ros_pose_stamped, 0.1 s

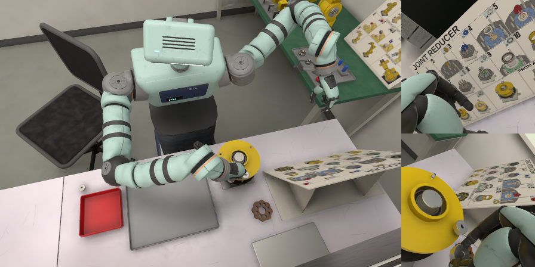R 532 83 162, 2 0 -100, 7 100 0, 10, tips 13 23 104, 13 53 105, 5 38 53. L 380 427 243, -1 0 -100, -93 -37 0, 20, tips 13 -16 105, 13 -62 106, 5 -36 62. Base. Camera 732 -68 832, -49 12 -86, 23 97 1
right_pose: {position: {x: 0.5324, y: 0.0835, z: 0.1624}, orientation: {x: 0.037, y: 0.999, z: 0.000, w: 0.009}}
right_gripper: {position: 0.0096}
right_thumb: {thumb_x: 0.0130, thumb_y: 0.0232, thumb_z: 0.1043}
right_index: {index_x: 0.0127, index_y: 0.0530, index_z: 0.1051}
right_middle: {middle_x: 0.0053, middle_y: 0.0378, middle_z: 0.0526}
left_pose: {position: {x: 0.3800, y: 0.4269, z: 0.2431}, orientation: {x: 0.827, y: -0.562, z: -0.003, w: 0.000}}
left_gripper: {position: 0.0203}
left_thumb: {thumb_x: 0.0126, thumb_y: -0.0163, thumb_z: 0.1046}
left_index: {index_x: 0.0127, index_y: -0.0620, index_z: 0.1056}
left_middle: {middle_x: 0.0054, middle_y: -0.0364, middle_z: 0.0623}
base: {forward: 0.0000, left: 0.0000, turn_left: 0.000}

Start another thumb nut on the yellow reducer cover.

right_pose: {position: {x: 0.5021, y: 0.0825, z: 0.1778}, orientation: {x: -0.037, y: 0.999, z: -0.001, w: 0.002}}
right_gripper: {position: 0.0000}
right_thumb: {thumb_x: 0.0149, thumb_y: 0.0432, thumb_z: 0.0976}
right_index: {index_x: 0.0161, index_y: 0.0339, index_z: 0.0976}
right_middle: {middle_x: 0.0053, middle_y: 0.0378, middle_z: 0.0524}
left_pose: {position: {x: 0.3800, y: 0.4271, z: 0.2431}, orientation: {x: 0.827, y: -0.562, z: -0.003, w: 0.000}}
left_gripper: {position: 0.0207}
left_thumb: {thumb_x: 0.0123, thumb_y: -0.0164, thumb_z: 0.1046}
left_index: {index_x: 0.0126, index_y: -0.0626, index_z: 0.1055}
left_middle: {middle_x: 0.0053, middle_y: -0.0366, middle_z: 0.0619}
